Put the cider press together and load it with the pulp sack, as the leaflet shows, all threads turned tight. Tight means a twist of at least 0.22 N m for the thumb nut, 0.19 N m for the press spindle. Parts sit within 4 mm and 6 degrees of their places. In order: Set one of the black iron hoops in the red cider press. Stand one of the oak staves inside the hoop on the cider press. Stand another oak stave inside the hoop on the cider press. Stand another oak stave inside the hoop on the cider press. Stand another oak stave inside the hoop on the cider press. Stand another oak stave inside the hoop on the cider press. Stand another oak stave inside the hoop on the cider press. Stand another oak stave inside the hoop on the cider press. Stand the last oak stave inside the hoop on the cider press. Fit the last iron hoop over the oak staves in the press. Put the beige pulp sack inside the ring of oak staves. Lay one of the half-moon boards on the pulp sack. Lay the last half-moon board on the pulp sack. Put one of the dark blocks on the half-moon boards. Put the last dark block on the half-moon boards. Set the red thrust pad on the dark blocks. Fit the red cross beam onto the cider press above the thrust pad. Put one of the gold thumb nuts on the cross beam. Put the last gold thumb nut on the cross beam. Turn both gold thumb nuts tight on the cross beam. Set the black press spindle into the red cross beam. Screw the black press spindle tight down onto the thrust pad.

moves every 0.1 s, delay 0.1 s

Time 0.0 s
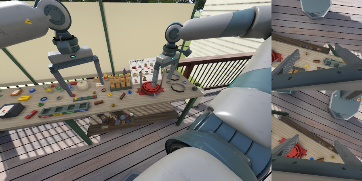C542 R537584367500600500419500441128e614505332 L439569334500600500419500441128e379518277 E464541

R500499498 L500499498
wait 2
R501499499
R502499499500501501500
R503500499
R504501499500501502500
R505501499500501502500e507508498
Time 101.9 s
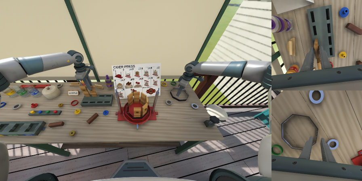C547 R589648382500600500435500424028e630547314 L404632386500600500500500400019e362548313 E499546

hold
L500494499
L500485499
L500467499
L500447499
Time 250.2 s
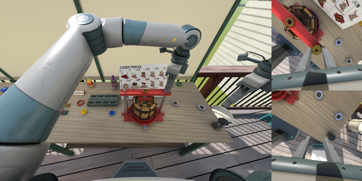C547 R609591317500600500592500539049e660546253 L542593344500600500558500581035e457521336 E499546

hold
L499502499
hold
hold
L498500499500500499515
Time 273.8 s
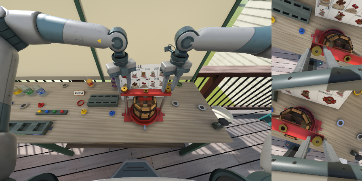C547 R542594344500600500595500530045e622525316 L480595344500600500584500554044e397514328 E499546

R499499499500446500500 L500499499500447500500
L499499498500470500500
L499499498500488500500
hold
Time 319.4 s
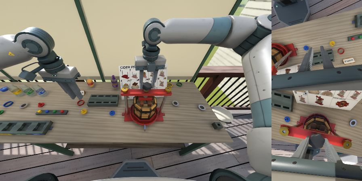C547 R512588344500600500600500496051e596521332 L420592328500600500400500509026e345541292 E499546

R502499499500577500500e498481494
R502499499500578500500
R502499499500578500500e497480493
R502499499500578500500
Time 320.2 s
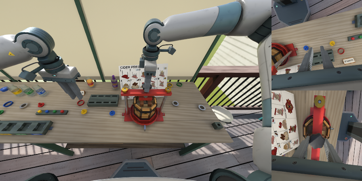C547 R511589344499600500482500402051e594508327 L420592328500600500400500509026e345541292 E499546

R502499498500577499500
R502499498500577500500e490475490
R502499498500577500500
R502499498500577500500e487474488
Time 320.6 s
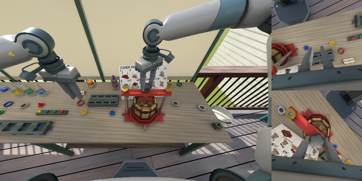C547 R511589344500600500414500449051e592501324 L420592328500600500400500509026e345541292 E499546

R502499498500577500500
R501499498500577500500e484473487
R501499498500577500500
R501499498500578500500e480471485
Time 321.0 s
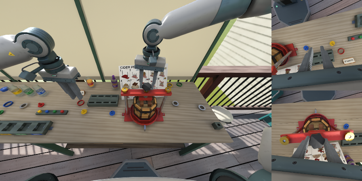C547 R512589344500600500405500532051e588492320 L420592328500600500400500509026e345541292 E499546

R501499498500570500500
R501499498500530500500
R501499498500483500512e503508505
R501499498500446500500
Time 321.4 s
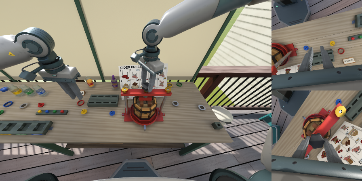C547 R512589344500600500452500588051e583484316 L420592328500600500400500509026e345541292 E499546

R501499499500429500500
R502499499500424500500e515531517
R502499499500423500500
R501499499500423500500e511528514
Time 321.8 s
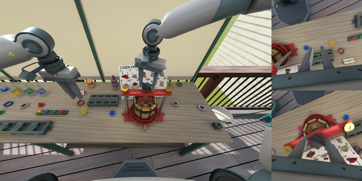C547 R512589344500600500408500540063e588491320 L420592328500600500400500509026e345541292 E499546

R501499499500423500500
R501500499500423500500e508526513
R501500499500423500500
R501500499500423500500
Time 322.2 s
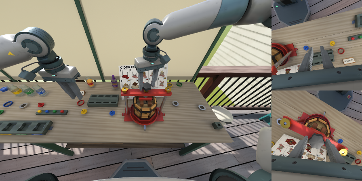C547 R512589344500600500410500457063e592500324 L420591328500600500400500509026e345541292 E499546

R501499499501423500500e505525511
R501499499501423500500
R501499499501423500500e504521508
R501500498500423500500
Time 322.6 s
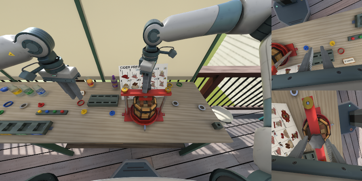C547 R511589344500600500474500404063e594508327 L420592328500600500400500509026e345541292 E499546

R501499499500423500500e502521508
R501500499500423500500
R501499499500423500500e501520507
R501500499500423500500
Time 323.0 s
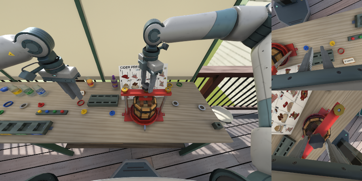C547 R512589344500600500556500417063e595515330 L420592328500600500400500509026e345541292 E499546

R501499499500423500500e501518506
R502499499500423500500
R501499499500422500500
R501500499501422500500e500519506
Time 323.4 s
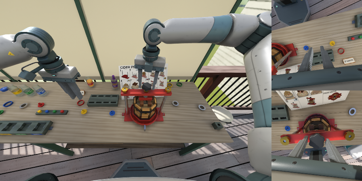C547 R511589344500600500597500477063e596520331 L420591328500600500400500509026e345541292 E499546

R501500499501423500500
R501499498500423500500
R501499498500427500500e499515504
R501499498500446500500
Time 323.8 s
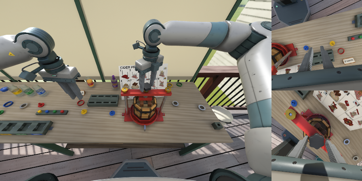C547 R512589344500600500574500567063e596527333 L420592328500600500400500509026e345541292 E499546

hold
R501499499500488500500
hold
hold
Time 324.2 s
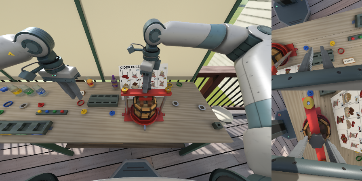C547 R512589344500600500535500594063e596529334 L420592328500600500400500509026e345541292 E499546

hold
hold
R501500499500524500480
R501500499500548500500
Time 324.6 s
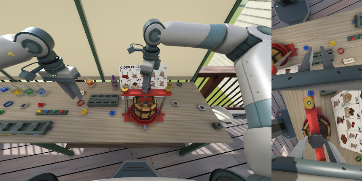C547 R512589344500600500535500594061e596529334 L420592328500600500400500509026e345541292 E499546

R501500499500568500500e500487497
R501500499500575500500
R501500499500577500492
R501500499500577500500e500484495
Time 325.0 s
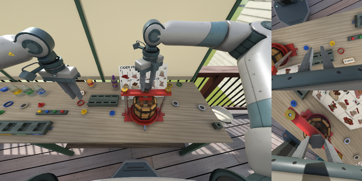C547 R512589344500600500588500548051e596526333 L420592328500600500400500509026e345541292 E499546

R501500499500577500500
R501500499501577500500
R501500499501577500500e500481494
R501500499501577500500
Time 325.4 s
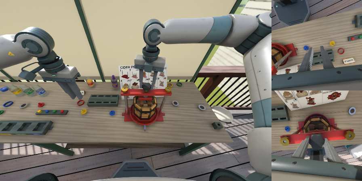C547 R511589344500600500594500466051e596520332 L420591328500600500400500509026e345541292 E499546

R501500499500578500500
R501500499500578500500e497481494
R502500499500578500500
R502500499500577500500e496479492
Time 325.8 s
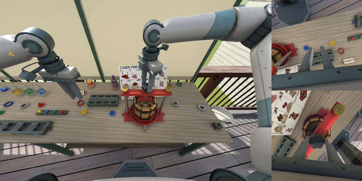C547 R511589344500600500545500411051e595514330 L420592328500600500400500509026e345541292 E499546

R502500499500577500500
R502500498500577500500
R502500498500578500500e492478492
R502500498500578500500
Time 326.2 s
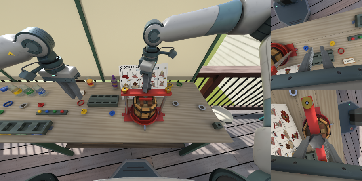C547 R512589344500600500452500412051e594507327 L420591328500600500400500509026e345541292 E499546

R501500498500577500500e489475491
R501500498500577500500
R501500498499577500500e487475490
R501500498499577500500
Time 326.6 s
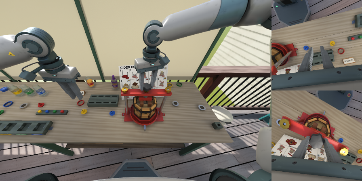C547 R511590344500600501402500479051e591499324 L420592328500600500400500509026e345541292 E499546

R501500498499577500500
R501500498500577500500e483473487
R501500498500578500500
R501500498500570500500
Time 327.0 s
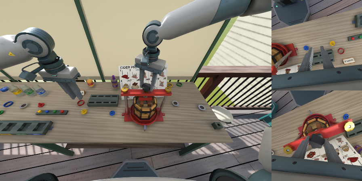C547 R511590344500600500420500560051e587491320 L420592328500600500400500509026e345541292 E499546

R501500498500530500500e491490495
R501499498500483500512
R501499498500446500500
R501499499500429500500e515529516
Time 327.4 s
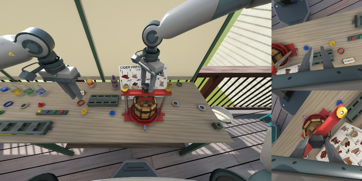C547 R512590344500600500440500580063e584486317 L420592328500600500400500509026e346541292 E499546

R502500500500424500500
R501499500500423500500e512528515
R501499499500423500500
R501499499500423500500
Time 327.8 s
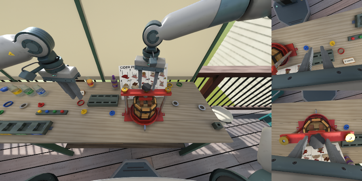C547 R512590344500600500402500520063e589495321 L420592328500600500400500509026e345541292 E499546

R501500498500423500500e508527512
R501500499500423500500
R501499499501423500500e506523510
R501499499501423500500
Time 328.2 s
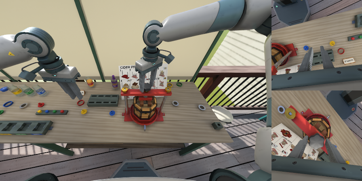C547 R512590344500600500428500431063e593503325 L420591328500600500400500509026e345541292 E499546

R501499499500423500500e504522509
R501500499500423500500
R501500499500423500500e503521508
R501499499500423500500
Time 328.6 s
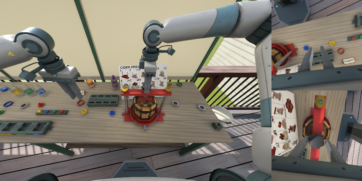C547 R511590344500600500505500400063e594510328 L420592328500600500400500509026e345541292 E499546

R501499499500423500500
R502500498500423500500e502521507
R501500499501423500500
R501499499500423500500
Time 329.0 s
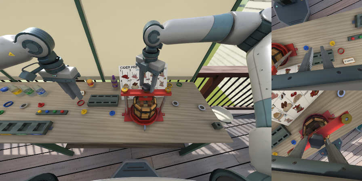C547 R512590344500600500579500439063e595517331 L420592328500600500400500509026e345541292 E499546

R501499499500423500500e500518506
R501499499500423500500
R501500499500422500500
R501500498500422500500e500518505
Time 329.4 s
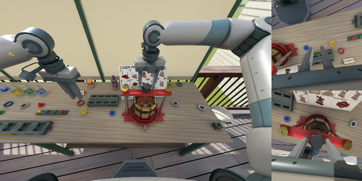C547 R512590344500600500598500520063e596523332 L420592328500600500400500509026e345541292 E499546

R501500499500423500500
R501499499500427500500e501513503
R501499499500447500500
R501499499500470500500
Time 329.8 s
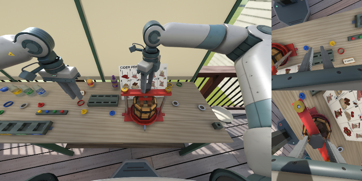C547 R512590344500600500551500586063e595528334 L420592328500600500400500509026e345541292 E499546

R501499498500488500500
hold
hold
hold
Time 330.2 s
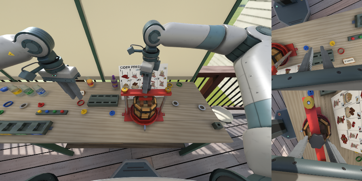C547 R512590344500600500535500594063e595529334 L420592328500600500400500509026e345541292 E499546

R501500499500523501480
R501500499500546501500
R501500499500564500500e501489497
R501500498500571500500
R501500499500573500500
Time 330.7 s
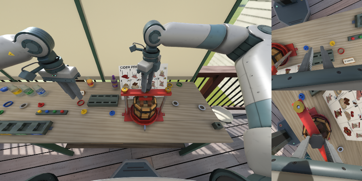C547 R511590344500600500567500574051e596528333 L420592328500600500400500509026e345541292 E499546

R501500499500573500492e500485496
R501500499500573500500
R501500499500573500500
R501500499500574500500e500483495
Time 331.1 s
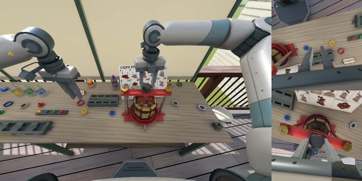C547 R511590344500600500600500503051e596522332 L420591328500600500400500509026e345541292 E499546

R501500499500574500500
R501500499500574500500
R501500499500573500500e499482494
R501500499500573500500
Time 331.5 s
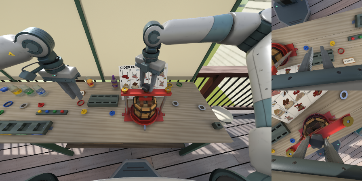C547 R511590344500600500577500436051e595517331 L420592328500600500400500509026e345541292 E499546

R501500499500573500500
R501500498500574500500e495481494
R501500498500574500500
R501500498500574500500
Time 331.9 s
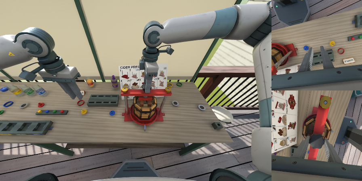C547 R511590344500600500497500400051e595511329 L420592328500600500400500509026e345541292 E499546

R501500498500573500500e493480493
R501500498500573500500
R501500498500573500500e491477491
R501500498500574500500
